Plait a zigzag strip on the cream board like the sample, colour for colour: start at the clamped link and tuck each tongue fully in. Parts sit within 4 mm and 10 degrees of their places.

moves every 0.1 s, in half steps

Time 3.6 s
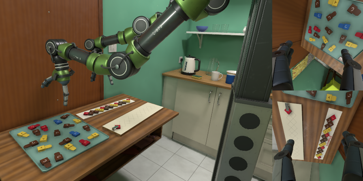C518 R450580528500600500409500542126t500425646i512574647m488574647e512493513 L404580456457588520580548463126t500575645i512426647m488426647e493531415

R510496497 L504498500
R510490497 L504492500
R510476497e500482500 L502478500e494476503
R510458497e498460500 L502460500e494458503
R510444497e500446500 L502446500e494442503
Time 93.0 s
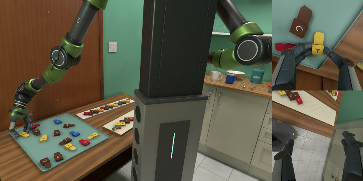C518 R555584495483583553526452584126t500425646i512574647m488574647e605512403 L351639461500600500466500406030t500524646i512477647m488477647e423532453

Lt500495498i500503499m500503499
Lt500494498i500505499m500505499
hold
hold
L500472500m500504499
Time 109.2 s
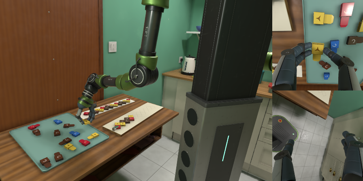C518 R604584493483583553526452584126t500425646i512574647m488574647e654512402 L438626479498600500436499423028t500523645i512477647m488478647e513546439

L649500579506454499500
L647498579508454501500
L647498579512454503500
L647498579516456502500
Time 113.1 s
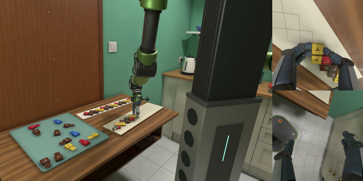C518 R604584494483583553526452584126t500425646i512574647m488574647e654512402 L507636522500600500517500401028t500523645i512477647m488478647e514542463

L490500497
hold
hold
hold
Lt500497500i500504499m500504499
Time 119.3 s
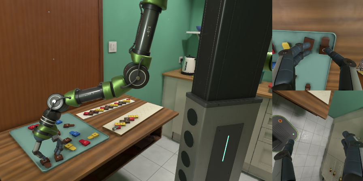C518 R604584493483583553526452584126t500425646i512574647m488574647e654512402 L414633411504600504431506428039t500528646i512472647m488472646e503545433

L514520503502500498500
L506520501
L502516500
L500510500
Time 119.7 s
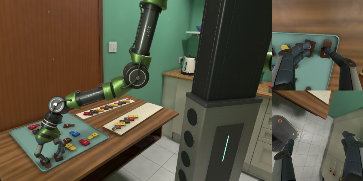C518 R604584493483583553526452584126t500425646i512574647m488574647e654512402 L415636411505600505431507428038t500528645i512472647m488472646e503545433

L500506502
L499506508
L492504517
L485504526t500502501
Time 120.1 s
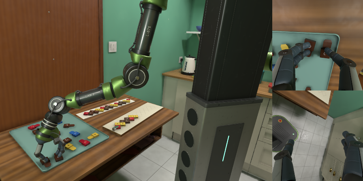C518 R604584493483583553526452584126t500425646i512574647m488574647e654512402 L415636412504600504431506428038t500527645i512472647m488472646e502545433

L479504532
L475504535t500503501
L475506535
L475506535
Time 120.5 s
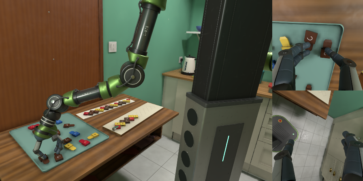C518 R604584493483583553526452584126t500425646i512574647m488574647e654512402 L410636417504600504431506428039t500528645i512472647m488472646e499544433

L476506537
L477506534
L483506528
L490504519
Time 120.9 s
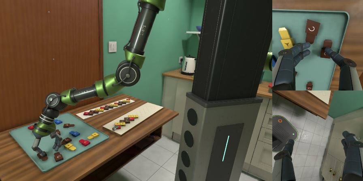C518 R604584493483583553526452584126t500425646i512574647m488574647e654512402 L407636422504600504431506428039t500529645i512472647m488472646e495543434

hold
L498500504
L496494498
L489488491
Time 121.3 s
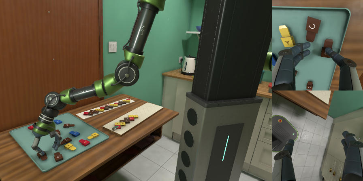C518 R604584493483583553526452584126t500425646i512574647m488574647e654513402 L406636422505600505431507428040t500530646i512472647m488472646e494543434

L474482485496500504500
L468482479491500509500t500499500
L472486485491500509500
hold
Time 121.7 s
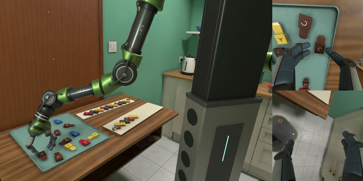C518 R604584493483583553526451584126t500425646i512574647m488574647e654512402 L401634419501600501431501428040t500529646i512472647m488473646e492543434

hold
L500498500498500502500
hold
L502498500
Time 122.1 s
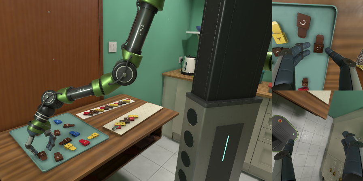C518 R604584493483583553526452584126t500425646i512574647m488574647e654512402 L401633419500600500431500428040t500529646i512472647m488473646e492543434

hold
L498500502500502500500
L495504507500504500500
L491506511500506500500
L491508511
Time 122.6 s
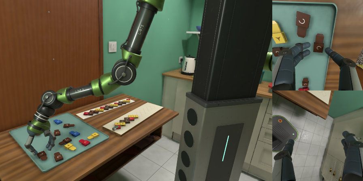C518 R604584493483583553526452584126t500425646i512574647m488574647e654512402 L400634420500600500430500429040t500529646i512472647m488473646e491542434

L493514509
L496524504500502500500
L498528502
L500524500
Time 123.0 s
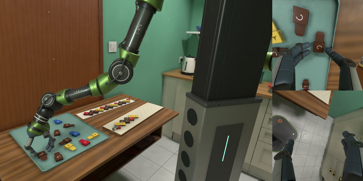C518 R604584493483583553526452584126t500425646i512574647m488574647e654512402 L399637421500600500429500430040t500529646i512472647m488473646e488541434

L502516500
hold
L502502500
hold
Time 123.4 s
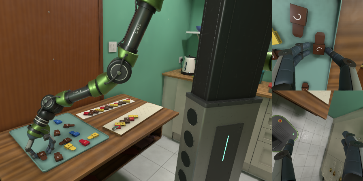C518 R604584493483583553526452584126t500425646i512574647m488574647e654512402 L399639421500600500428500430039t500529646i512472647m488472646e486541434

Lt500494499i500505500m500505500
Lt500494500
Li500505500
Lt500496500i500505500m500505500
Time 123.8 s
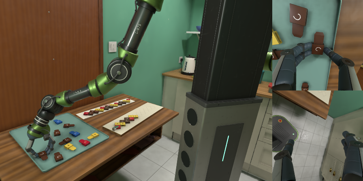C518 R604584493483583553526452584126t500425646i512574647m488574647e654512402 L399639421500600500428500430031t500524646i512477647m488477647e486541434

Lt500497499i500502500m500502500
Lt500494498i500503499m500504499
hold
Lt500493498i500504499m500504499
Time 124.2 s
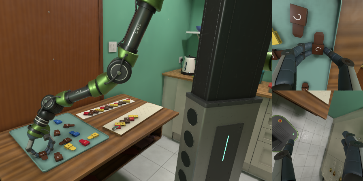C518 R604584493483583553526452584126t500425646i512574647m488574647e654512402 L399639421500600500428500430028t500523645i512478646m488478646e486541434

hold
Lt500494499
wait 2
L500486500
L502470502
L509454513
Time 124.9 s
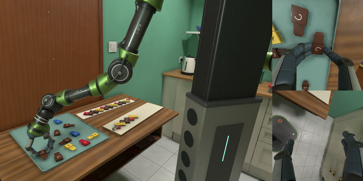C518 R604584493483583553526451584126t500425646i512574647m488574647e654512402 L399637421500600500428500430028t500523645i512477647m488477647e487541434

L523446532
L549448567500502500500
L573452603500504500500
L594466629500506500500
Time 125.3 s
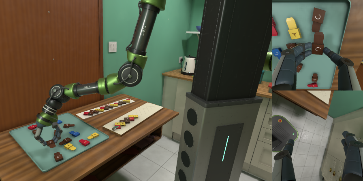C518 R604584493483583553526451584126t500425646i512574647m488574647e654512402 L407629432500600500428500431028t500523645i512477647m488477647e498544436

L603478638500508500500
L607490640502512500500
L609496640502514500500
L611500639502518498500
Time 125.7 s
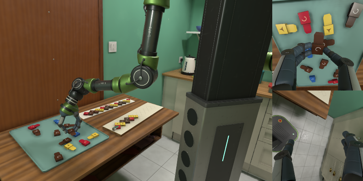C518 R604584493483583553526452584126t500425646i512574647m488574647e654512402 L424627455499600499423499436028t500523645i512477647m488477647e513546437

L611500637502520498500
L613502637502524498500
L614502635502526500500
L616502635502528500500
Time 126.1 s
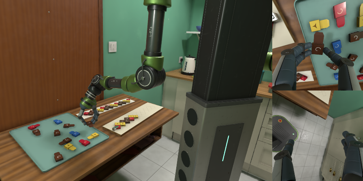C518 R604584493483583553526452584126t500425646i512574647m488574647e654512402 L442627478499600499416499447028t500523645i512477647m488477647e519546434

L616500633502528498500
L618500631502530498500
L620500630502530498500
L622502630502528498500
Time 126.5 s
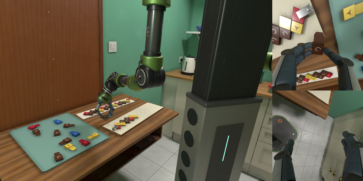C518 R604584493483583553526452584126t500425646i512574647m488574647e654512402 L461627499499600500408499461028t500523645i512477647m488477647e519546434

L624502630502528498500
L624502628502526498500
L626502626500524498500
L628504626500520498500
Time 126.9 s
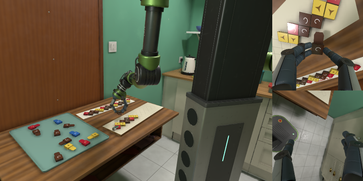C518 R604584493483583553526452584126t500425646i512574647m488574647e654512402 L481627520499600500403499475028t500523645i512477647m488477647e516546442

L627508622500518498500
L616516609502514498500
L600522592502510498500
L571526565
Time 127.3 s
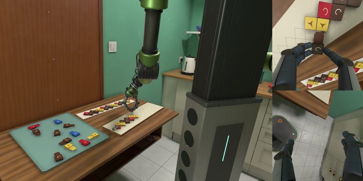C518 R604584494483583553526452584126t500425646i512574647m488574647e654512402 L500630537499600500402499482028t500523645i512477647m488477647e517543458

L544524540
L522516518500502498500
hold
hold
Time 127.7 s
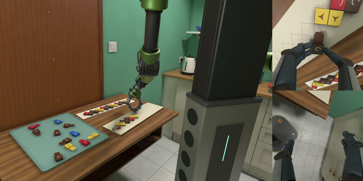C518 R604584494483583553526452584126t500425646i512574647m488574647e654512402 L504632541500600499401500483028t500523645i512477647m488477647e519541466

hold
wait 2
Lt500495499i500505499m500505499
L498500498
hold
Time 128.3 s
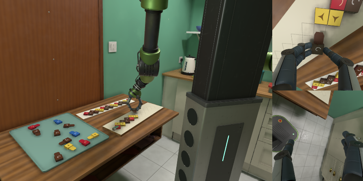C518 R604584494483583553526452584126t500425646i512574647m488574647e654512402 L504632541500600500401500483028t500523646i512478647m488478647e519541466

L498500496
hold
hold
hold
L501510494
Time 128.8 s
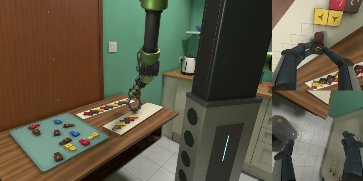C518 R604584494483583553526452584126t500425646i512574647m488574647e654512402 L504633541500600500401500483028t500523646i512478647m488478647e519541465

L501520488
L502524484
L502518484502500502500
L504510481
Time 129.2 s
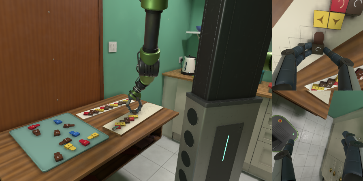C518 R604584494483583553526452584126t500425646i512574647m488574647e654512402 L504636539500600500401500483028t500523646i512478647m488478647e519541465

L504504478
L505502469
L504500465
L504500463
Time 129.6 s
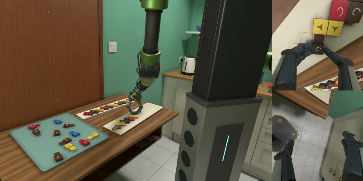C518 R604584494483583553526452584126t500425646i512574647m488574647e654512402 L505636535499600500401499483028t500523646i512478647m488478647e519543460

L504500465
L503500474
L504500481
L503500488
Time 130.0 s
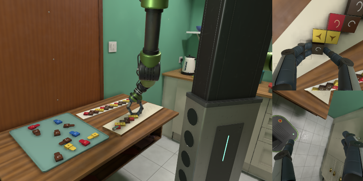C518 R604584494483583553526452584126t500425646i512574647m488574647e654512402 L505636530499600501401500483028t500523646i512478647m488478647e519544455

L501500494
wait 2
Lt500496499i500503499m500504499
Lt500499500i500501500m500501500
Lt500501500i500499500m500499500
Lt500502500i500498500m500498500
Lt500504500i500496500m500496500
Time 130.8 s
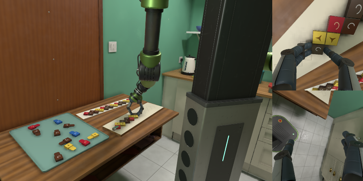C518 R604584494483583553526452584126t500425646i512574647m488574647e654512402 L506636530499600500401500483031t500524646i512476647m488476647e519544454

Lt500505500i500495500m500495500
hold
Lt500504500m500496500
L500498498i500497500
L500484498t500501500
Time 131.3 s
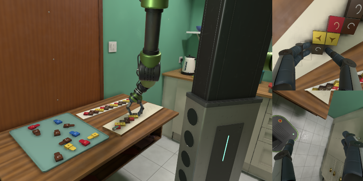C518 R604584494483583553526452584126t500425646i512574647m488574647e654512402 L506636530499600500401500483041t500530646i512472647m488472647e519544454

L498470496i500499500m500499500
L486460481500498500500t500499500i500501500m500501500
L467458457500496500500
L442462422500490500500
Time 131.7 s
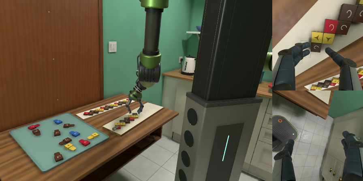C518 R604584494483583553526452584126t500425646i512574647m488574647e654512402 L504631527500600500402500482041t500529646i512472647m488471647e518545449

L418470392500488500500m500501500
L404480371500484500500
L399490364500484500500
L399496362500484500500
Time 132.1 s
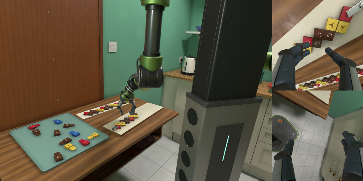C518 R604584493483583553526452584126t500425646i512574647m488574647e654512402 L489627508500600501403500475040t500529646i512472647m488472647e518546431

L399498364500484500500
L402500369498486502500
L407500377498486502500
L414500384498486502500
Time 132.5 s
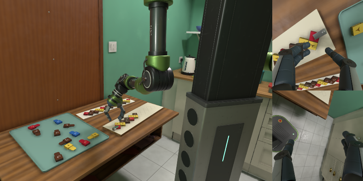C518 R604584493483583553526452584126t500425646i512574647m488574647e654512402 L473627487501600501406501467040t500529646i512472647m488472647e526545419

L416500390500488502500
L421500396500488502500
L421502398498488502500
L423500399498488502500
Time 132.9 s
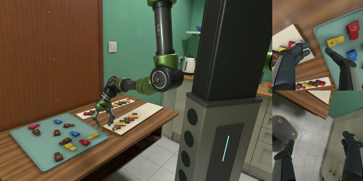C518 R604584493483583553526452584126t500425646i512574647m488574647e654512402 L460627469501600501408501460040t500529646i512472647m488472647e534543419

L423500401498488502500
L423500399498488502500
L419502398498488502500
L415502392498488502500
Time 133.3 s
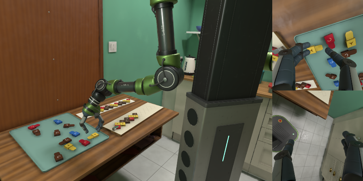C518 R604584493483583553526452584126t500425646i512574647m488574647e654512402 L448627452501600501411501454040t500529646i512472647m488472647e537544426

L410502385498488502500
L405502377498486502500
L400502372498486502500
L405506379498486500500
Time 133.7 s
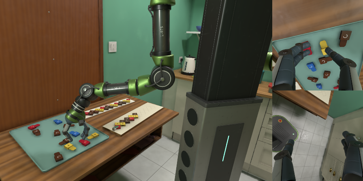C518 R604584493483583553526452584126t500425646i512574647m488574647e654512402 L435627436500600501415501448040t500529646i512472647m488472647e530546433

L416508392498488500500
L435510416498490500500
L454512440
L474508466498496502500
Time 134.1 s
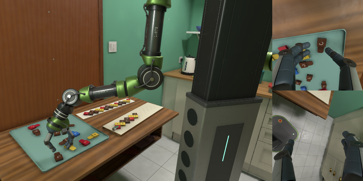C518 R604584493483583553526452584126t500425646i512574647m488574647e654512402 L421629417500600501419501442040t500529646i512472647m488472647e517546435

L488504485
hold
hold
L500498502500500500500
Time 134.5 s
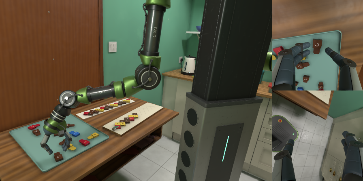C518 R604584493483583553526452584126t500425646i512574647m488574647e654512402 L420629415500600500419500441040t500529646i512472647m488472647e516546434

hold
hold
L500522502500502500500
L500542502
L502554502
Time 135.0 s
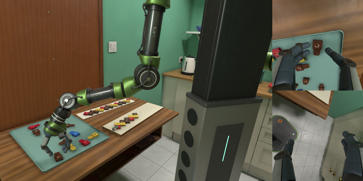C518 R604584493483583553526452584126t500425646i512574647m488574647e654512402 L420633416500600500419500442040t500529646i512472647m488472647e515546434

L500548502500502500500t500499500m500501500
L502536500t500495498i500503499m500503499
L500524500t500499500i500501500m500501500
Lt500496499i500503499m500503499
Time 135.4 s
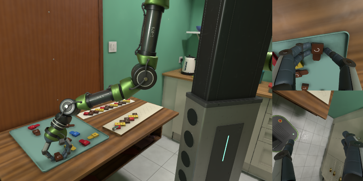C518 R604584493483583553526452584126t500425646i512574647m488574647e654512402 L420639416500600500418500443036t500527645i512474646m488474646e512546434

Lt500501500i500500501m500500501
Lt500501500
Lt500497501i500503501m500503501
Li500505500m500505500
Lt500496500i500505500
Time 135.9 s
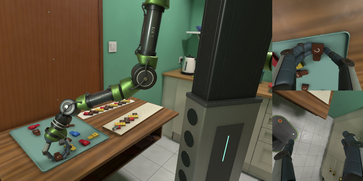C518 R604584493483583553526452584126t500425646i512574647m488574647e654512402 L420639416500600500418500443031t500524646i512477647m488477647e511546434

Li500502499m500503499
Lt500495498i500503499m500504499
Lt500494498i500504499
Lm500504499
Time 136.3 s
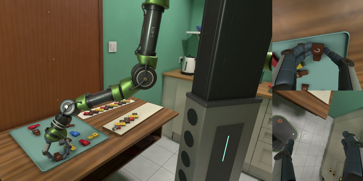C518 R604584493483583553526452584126t500425646i512574647m488574647e654512402 L420639416500600500418500443029t500523645i512477646m488478647e511546434

hold
hold
L502488500
L504472504
L514452515500496500500
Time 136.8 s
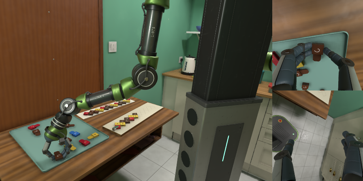C518 R604584493483583553526451584126t500425646i512574647m488574647e654512402 L420637416500600500418500442029t500523645i512477647m488478647e512546434

L532442535500490500500
L559444566500482500500
L586452596500474500500
L602468612500470500500
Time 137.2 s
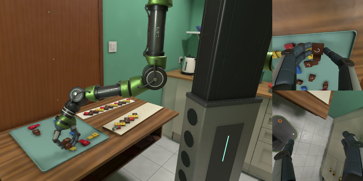C518 R604584493483583553526451584126t500425646i512574647m488574647e654512402 L430628427500600500425500434029t500523645i512477647m488478647e523546435

L606480616500468500500
L602492612500470500500
L598498609502470500500
L593500603502472500500
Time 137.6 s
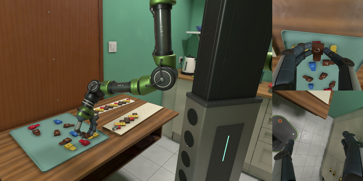C518 R604584493483583553526452584126t500425646i512574647m488574647e654512402 L446627445499600500437499422029t500523645i512477647m488478647e533545429

L591500601502472500500
L591502599502472500500
L589500601504472500500
L591500601506472501500
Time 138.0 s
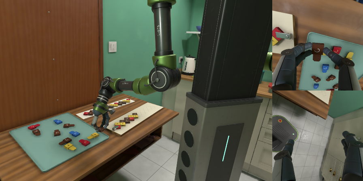C518 R604584493483583553526452584126t500425646i512574647m488574647e654512402 L461627462498600500450499413029t500523645i512477647m488478647e533544423

L593500603508472501500
L598498609510470503500
L602498614514470503500
L609496619518468502500
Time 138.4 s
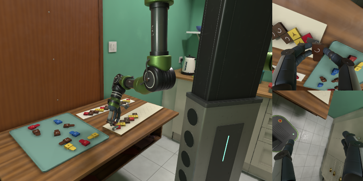C518 R604584493483583553526452584126t500425646i512574647m488574647e654512402 L477626479494600505465503406029t500523645i512477647m488478647e526545420

L613498623520466498500
L616496627521466494500
L618498629519466490500
L618498631515466486500
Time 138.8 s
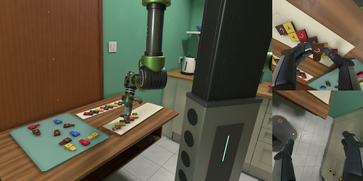C518 R604584493483583553526452584126t500425646i512574647m488574647e654512402 L495626500493599515484514402029t500523645i512477647m488478647e520546426

L616500629510466483500
L616504631504466483500
L612510627496468484500
L600518614487470487500
